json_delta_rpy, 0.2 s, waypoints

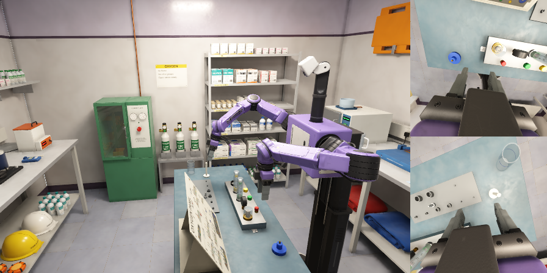R 579 -265 176, 28 -3 -96, -12 -99 0, 70. L 401 259 213, 1 0 -100, 0 -100 0, 48. Base. Camera 727 1163 792, -8 -95 -32, -100 9 -1

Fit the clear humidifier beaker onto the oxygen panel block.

{"right": {"position": {"x": 55.3, "y": -55.1, "z": -20.0}, "rotation": {"roll": 0.0, "pitch": -0.7, "yaw": -2.5}}, "left": {"position": {"x": -0.3, "y": 0.1, "z": -0.2}, "rotation": {"roll": 0.0, "pitch": 0.1, "yaw": 0.0}}, "base": {"forward": -0.1, "left": 0.0, "turn_left": 0.0}}
